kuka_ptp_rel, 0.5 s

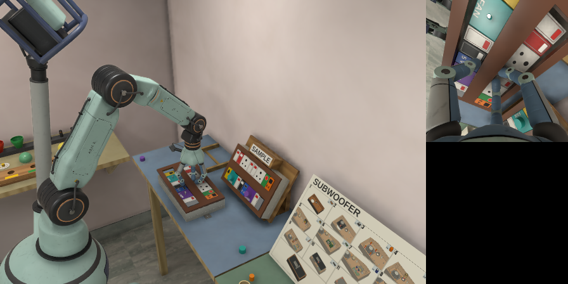R joints -17 18 106 -2 48 9, 413 140 867, -6 2 -100, 98 17 -5, 32, tips 0 -41 147, 6 8 147, -19 9 143. Torso joints 177. Base. Camera 60 -991 1735, 31 80 -51, 93 -38 -2

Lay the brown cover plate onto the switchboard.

GRIP(41.7)
SET_thumb({thumb_x 0.0, thumb_y -3.1, thumb_z -0.3})
SET_index({index_x 3.0, index_y 0.5, index_z -0.2})
SET_middle({middle_x -4.7, middle_y 3.3, middle_z 1.6})
